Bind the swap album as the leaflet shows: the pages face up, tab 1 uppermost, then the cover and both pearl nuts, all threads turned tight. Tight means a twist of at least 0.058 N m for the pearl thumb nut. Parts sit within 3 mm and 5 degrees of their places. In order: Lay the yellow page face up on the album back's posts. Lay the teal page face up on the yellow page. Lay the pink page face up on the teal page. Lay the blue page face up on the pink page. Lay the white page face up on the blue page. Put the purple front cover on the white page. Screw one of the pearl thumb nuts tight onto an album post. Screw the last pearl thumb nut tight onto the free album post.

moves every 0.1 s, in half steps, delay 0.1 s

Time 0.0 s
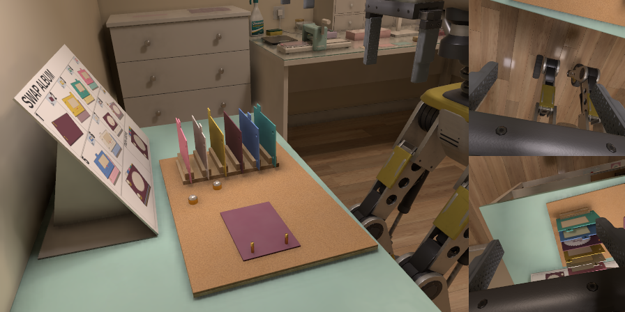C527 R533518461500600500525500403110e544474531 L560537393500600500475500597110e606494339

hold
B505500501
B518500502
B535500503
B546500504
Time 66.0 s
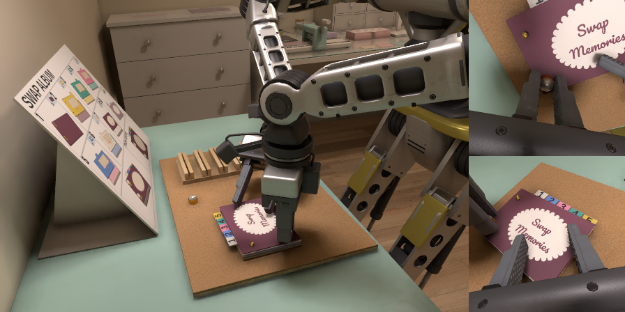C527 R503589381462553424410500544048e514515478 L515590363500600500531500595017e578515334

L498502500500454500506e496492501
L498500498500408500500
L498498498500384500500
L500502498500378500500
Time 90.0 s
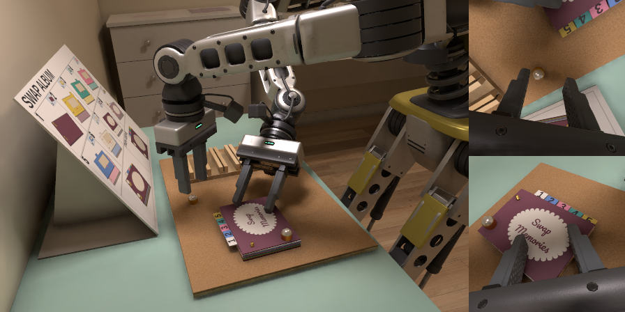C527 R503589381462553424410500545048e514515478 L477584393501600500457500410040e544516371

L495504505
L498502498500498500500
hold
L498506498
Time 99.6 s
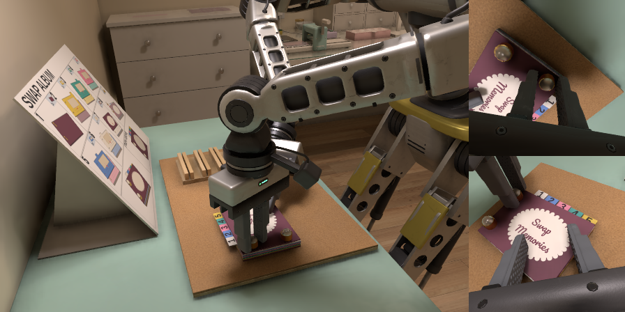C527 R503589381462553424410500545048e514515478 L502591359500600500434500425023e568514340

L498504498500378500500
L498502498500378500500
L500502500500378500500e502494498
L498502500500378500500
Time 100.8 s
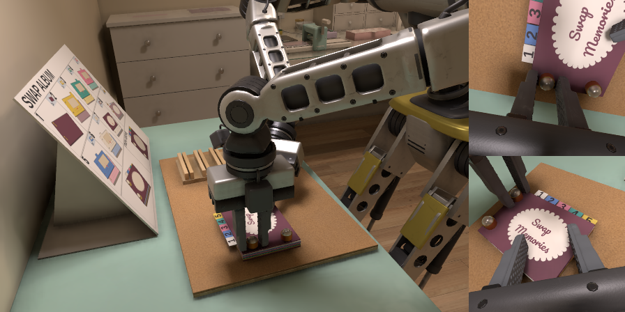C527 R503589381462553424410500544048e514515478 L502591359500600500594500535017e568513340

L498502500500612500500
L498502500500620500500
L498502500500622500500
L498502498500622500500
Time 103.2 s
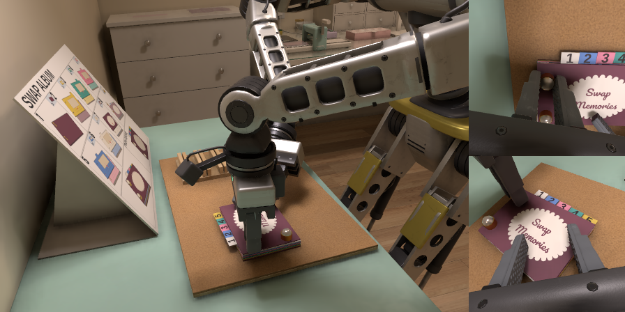C527 R503589381462553424410500544048e514515478 L502591359500600500500500600017e568514340

hold
hold
L498502498500450500510
L498502498500402500506
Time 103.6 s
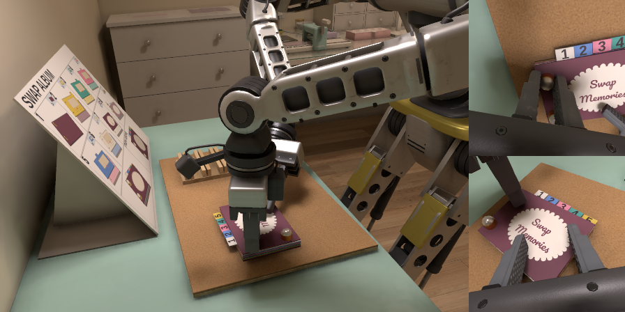C527 R503589381462553424410500544048e514515478 L502591359500600500512500599017e568514340

L498502500500380500500
L498502500500378498500
L498502500502378500500
L498502500502378500500e502494498
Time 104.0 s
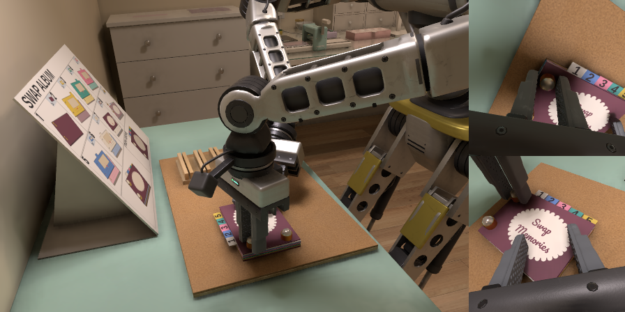C527 R503589381462553424410500544048e514515478 L502591359500600500437500578023e568515340

L498502500500378500500
L498502500500378500500
L498502500500378500500
L498502498500378500500
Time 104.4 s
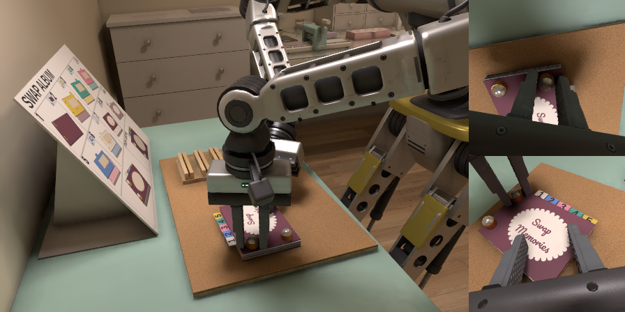C527 R503589381462553424410500544048e514515478 L502591359500600500400500500023e568514340

L498502500500378500500
L500504500502378500500e502496498
L500504500502378500500
L498502498500378500500
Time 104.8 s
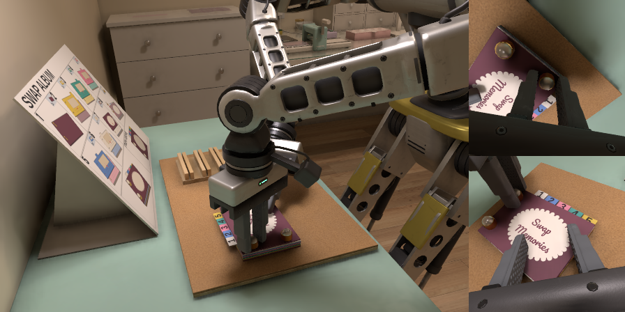C527 R503589381462553424410500544048e514515478 L502591359500600500438500422023e568514340

L498502498500378500500
L498502500500378500500
L498502500500378500500
L498502500500378500500e498494502
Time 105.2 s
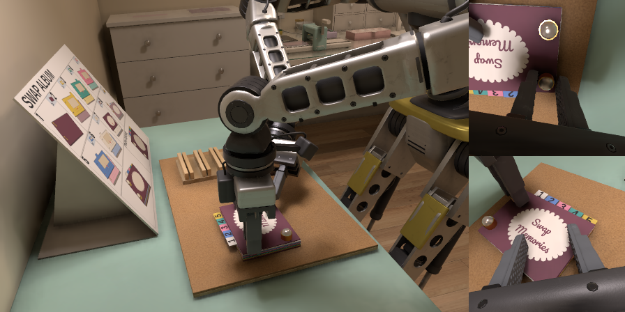C527 R503589381462553424410500544048e514515478 L502591359500600500522500402023e568514340

L498502498500378500500
L498502498500378500500
L500504500502378500500
L498502500502378500500
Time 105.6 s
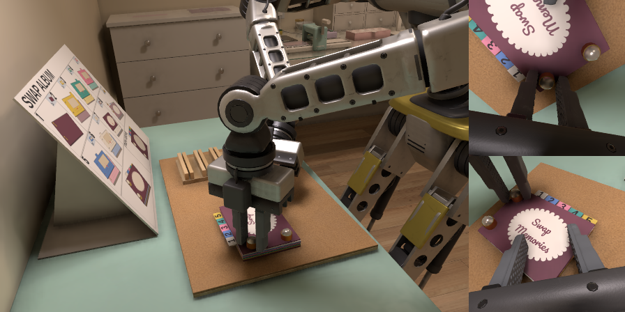C527 R503589381462553424410500544048e514515478 L502591359500600500590500456023e568513340

L498502498500378500500e500494500
L498502498500396498477
L498502500500478498500
L498502500500566500500
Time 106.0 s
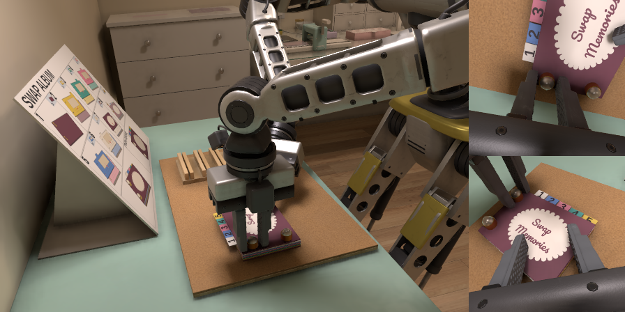C527 R503589381462553424410500544048e514515478 L502591359500600500592500538022e568513340

L498502500500612500500
L498502500500622500500
L498502500500624500500
L498502498500622500500e500496500
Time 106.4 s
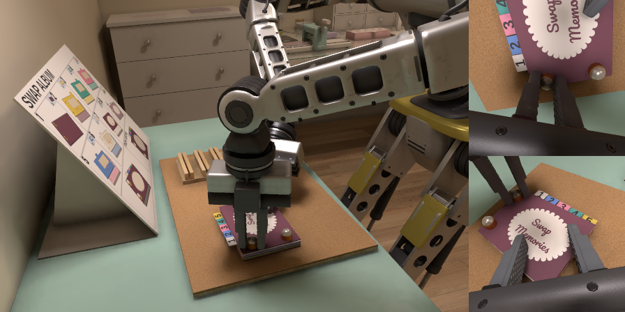C527 R503589381462553424410500544048e514515478 L502591359500600500597500475016e568514340

L498502498500622498500
L498502498500622498500
L498502498500622500500
L498502498500622500500
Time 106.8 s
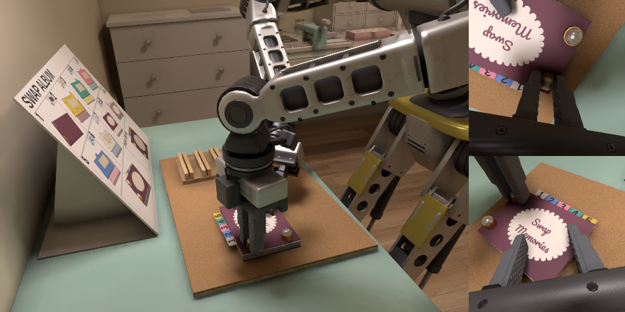C527 R503589381462553424410500544048e514515478 L502591359500600500540500409016e568514340

L498502498500622500500
L498502498500622500500
L498502498500622500500e502496498
L498502498500622500500
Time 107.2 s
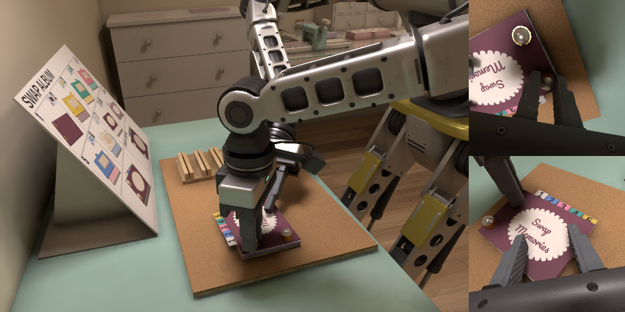C527 R503589381462553424410500544048e514515478 L502591359500600500454500411016e568515340

L498502498500622500500
L498502498500622500500
L498502498498622500500
L498502498498622500500
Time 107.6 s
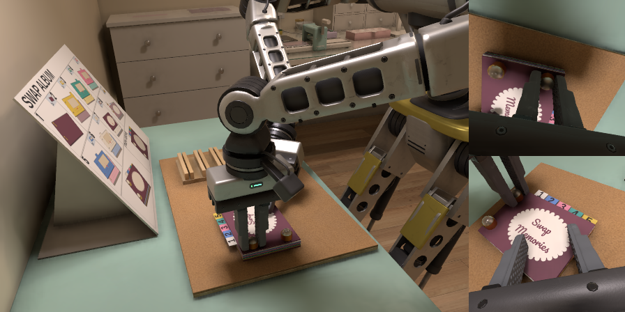C527 R503589381462553424410500544048e514515478 L502591359500600500402500481016e568515340

L498502498500622500500e500494500
L498502498500622500500
L498502498500622500500
L498502498500622500500
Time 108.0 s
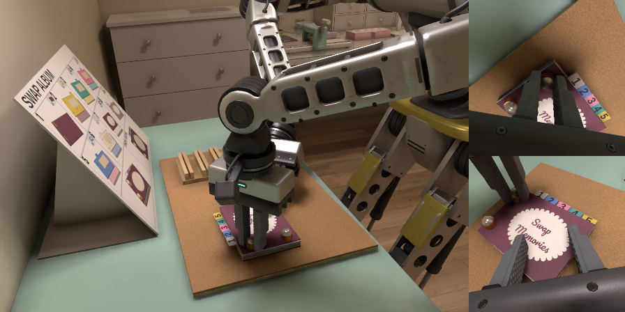C527 R503589381462553424410500544048e514515478 L502591359500600500424500564016e568514340

L498502498500622500500
L498502498500614500500
L498502498498572500500
L498502498498528500500
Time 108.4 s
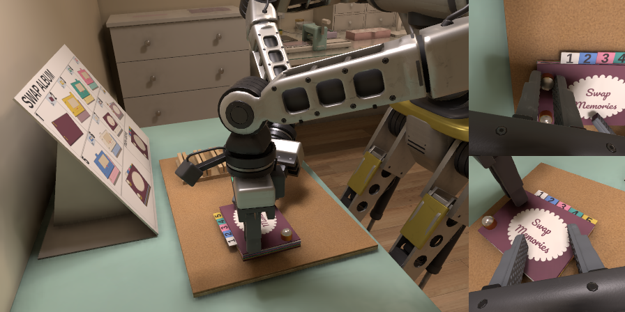C527 R503589381462553424410500544048e514515478 L502591359500600500500500600016e569515339

hold
hold
L498502498500450500510
L498502498500400500507e500494500
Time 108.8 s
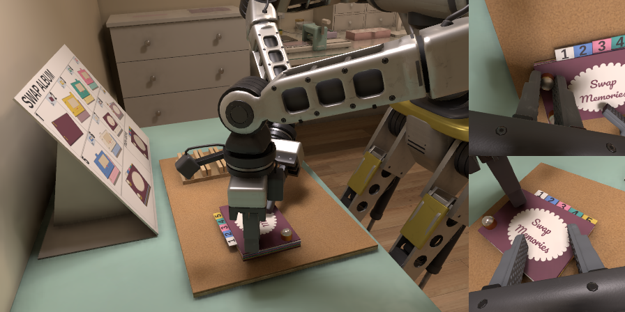C527 R503589381462553424410500544048e514515478 L502591359500600500513500599016e569515339

L498502498500380500500
L498502502500378500500
L498504500500378500500
L498502500502378500500
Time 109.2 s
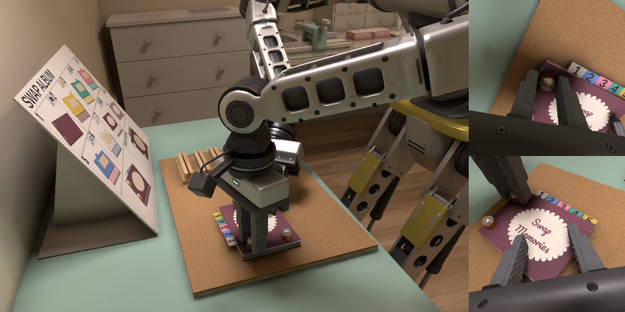C527 R503589381462553424410500544048e514515478 L502591359500600500438500578023e568514340

L498502500502378500500e500496500
L498502500500378500500
L498502500500378500500
L500502498500378500500
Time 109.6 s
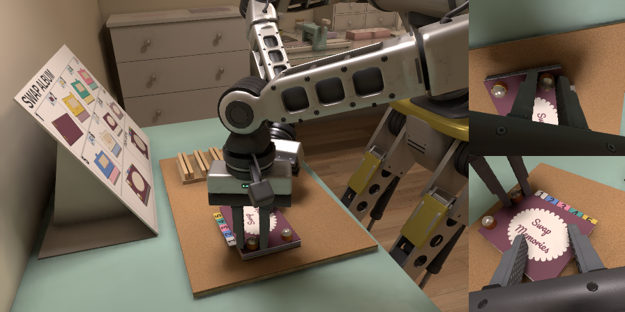C527 R503589381462553424410500544048e514515478 L502591359500600500400500501023e568514340

L500502498500378500500
L498502500500378500500e498494502
L498504500502378500500
L498502498502378500500
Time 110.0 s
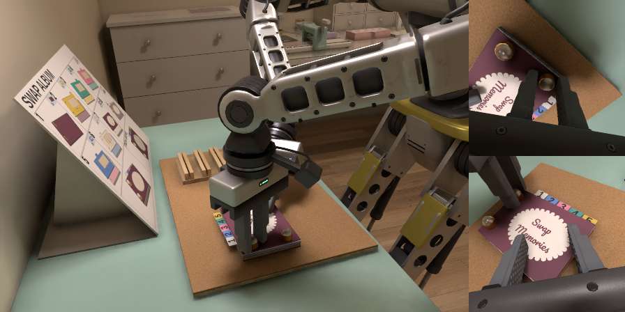C527 R503589381462553424410500544048e514515478 L502591359500600500437500422023e568514340

L498504498500378500500
L498502500500378500500
L498502500500378500500
L498502498500378500500e500494500
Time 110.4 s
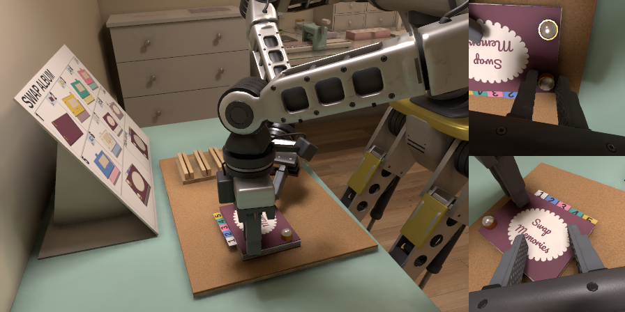C527 R503589381462553424410500544048e514515478 L502591359500600500521500402023e568514340

L498502498500378500500
L498502500500378500500
L500502500502378500500
L498502500502378500500
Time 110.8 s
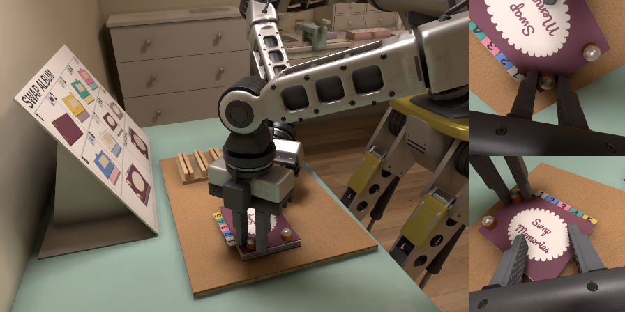C527 R503589381462553424410500544048e514515478 L502591359500600500590500456023e568514340

L498502500500378498500e500492502
L498502500500394498477
L498502500500476500500
L498504498500566500500
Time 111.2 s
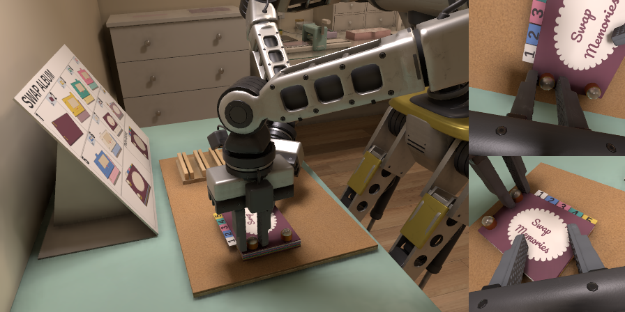C527 R503589381462553424410500545048e514515478 L502591359500600500592500538017e568513340

L498504498500614500500
L498502498500622500500
L498502498500622500500
L498504498500622500500
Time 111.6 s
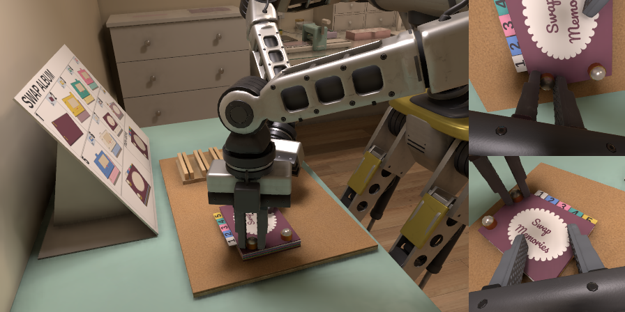C527 R503589381462553424410500544048e514515478 L502591359500600500597500474017e568514340

L498502498500622500500
L498502498500622500500e496496501
L498502498500622500500
L498502498500622500500
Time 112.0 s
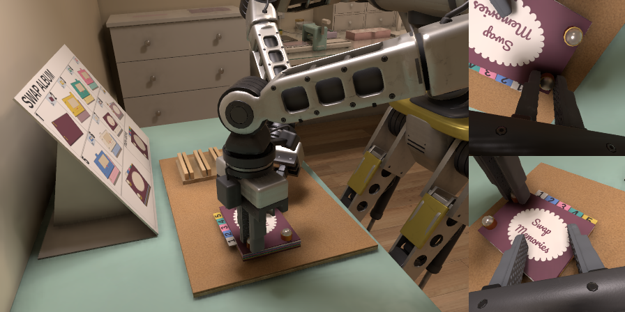C527 R503589381462553424410500544048e514515478 L502591359500600500540500409017e568514340

L498502498498622500500
L498502498498622500500
L498502498500622500500
L498504498500622500500
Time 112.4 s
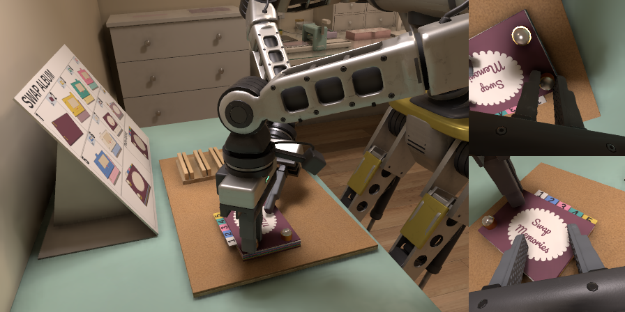C527 R503589381462553424410500544048e514515478 L502591359500600500454500411017e568514340

L498504498500622500500e500496500
L498504498500622500500
L498504498498622500500
L498504498498622500500
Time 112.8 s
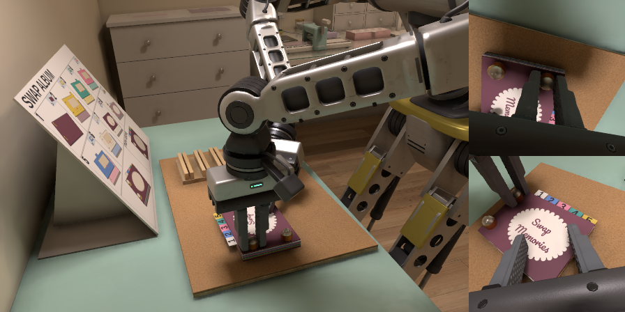C527 R503589381462553424410500544048e514515478 L502591359500600500402500481017e568514340

L498504498500622500500
L498504498500622498500
L498504498500622498500
L498502498500622500500e496498501
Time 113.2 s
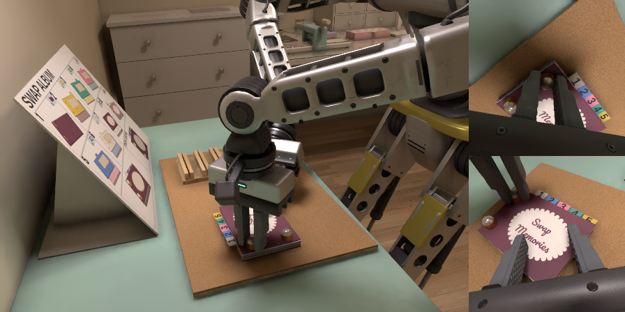C527 R503589381462553424410500544048e514515478 L502591359500600500423500564017e568515340

L498502498500622500500
L498504498500614500500
L498502498500572500500
L498502498500528500500
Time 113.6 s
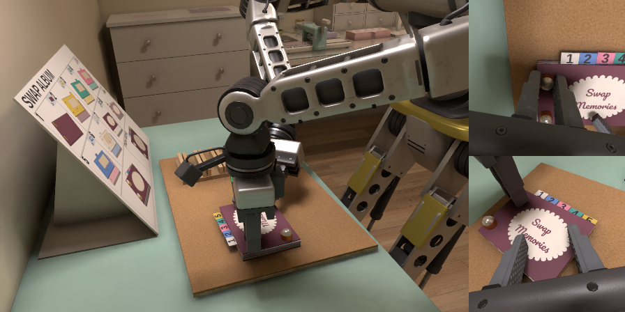C527 R503589381462553424410500544048e514515478 L502591359500600500500500600017e568515340

hold
hold
L498502498500450500510
L498502498500400500506
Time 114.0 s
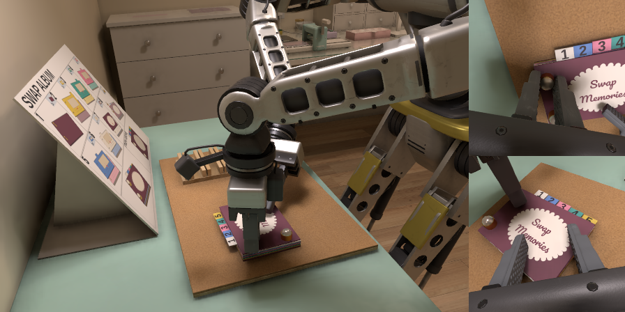C527 R503589381462553424410500544048e514515478 L502591359500600500513500599017e568515340

L498502498500380500500e496496501
L498504502500378500500
L498502502500378500500
L498502500500378500500
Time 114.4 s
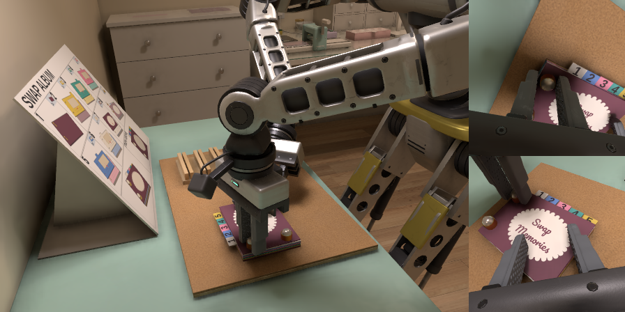C527 R503589381462553424410500544048e514515478 L502591359500600500438500578023e568514340

L498502498500378500500
L498502498500378500500e500498500
L498502500502380500500
L498502500502380500500
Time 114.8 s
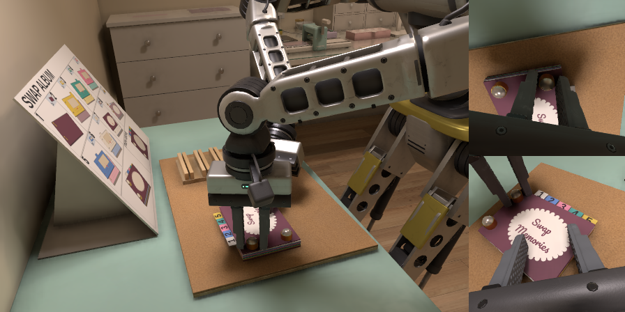C527 R503589381462553424410500544048e514515478 L502591359500600500400500500023e568515340

L500504500500378500500e500496500
L500502498500378500500
L498502500500378500500
L498502498500378500500
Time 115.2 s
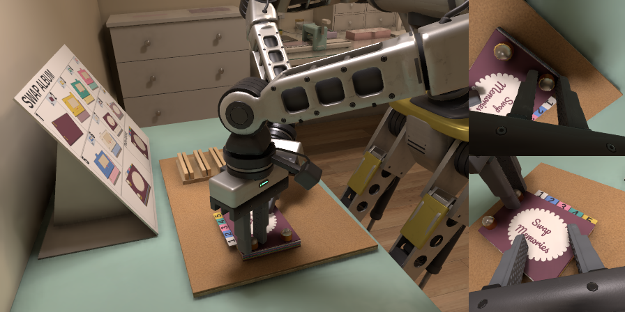C527 R503589381462553424410500544048e514515478 L502591359500600500436500423023e568514340

L498502500500378500500
L498502500500378500500e498494502
L498504500502378500500
L498502500502380500500
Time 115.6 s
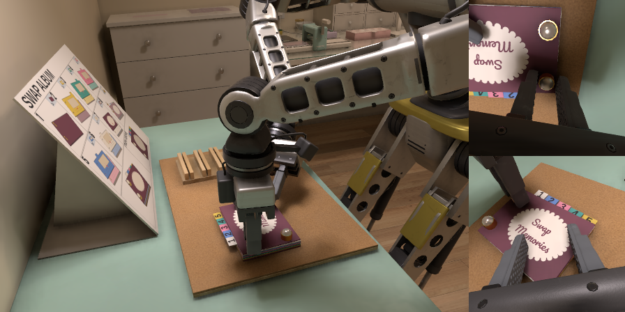C527 R503589381462553424410500544048e514515478 L502591359500600500521500402023e568514340

L500502498500380500500
L498502498500378498500
L498502500500378500500
L498504500500378500500e498494502
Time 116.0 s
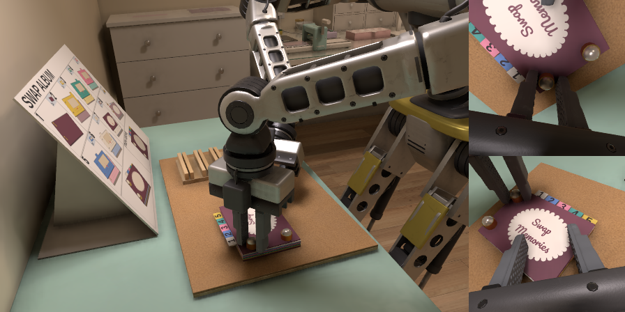C527 R503589381462553424410500544048e514515478 L502591359500600500589500454023e568514340

L498502500500378500500
L498502498500394500477
L498502500500476500500
L498502500500562500500
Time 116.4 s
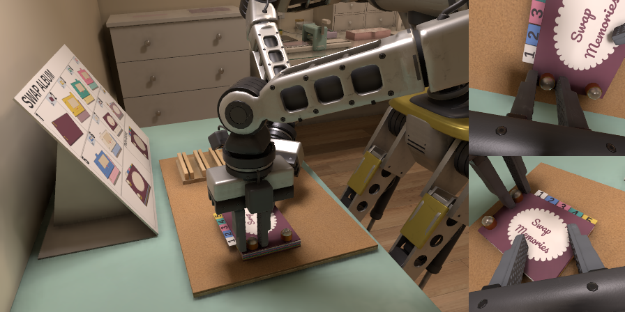C527 R503589381462553424410500545048e514515478 L502591359500600500593500537016e568513340

L498502500500606498500
L498502500500616498500
L498502500500616500500
L500502500502616500500
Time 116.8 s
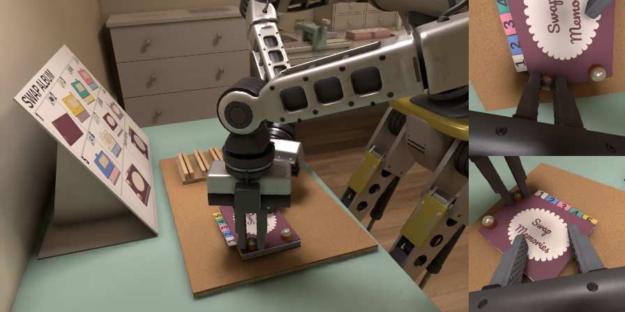C527 R503589381462553424410500544048e514515478 L502591359500600500597500477016e568514340

L500502498500616500500e498494500
L500502498500614498500
L500502498500614498500
L500502498500616498500
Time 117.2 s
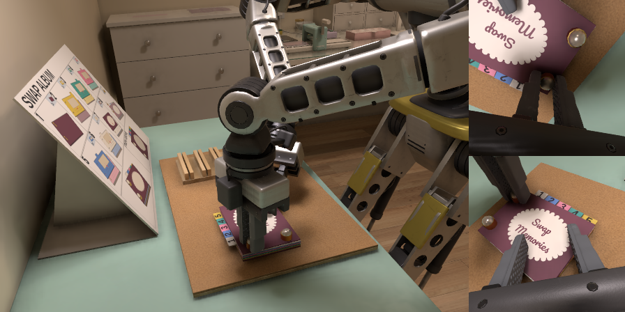C527 R503589381462553424410500544048e514515478 L502591359500600500547500412016e568513340

L500502498500616500500
L500502498500616500500
L500502498500616500500
L500502498500614498500
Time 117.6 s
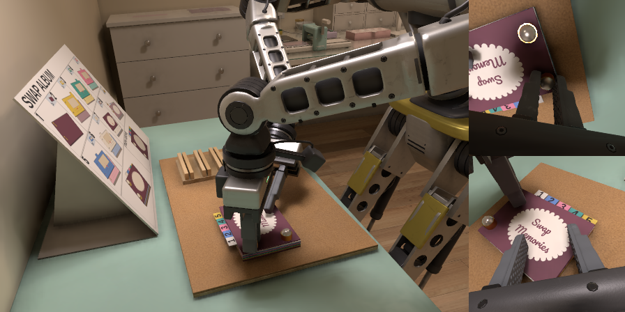C527 R503589381462553424410500544048e514515478 L502591359500600500465500406016e568514340

L500502498498614500500
L500502498498616500500e496498501
L498502498500616498500
L498502498500616498500
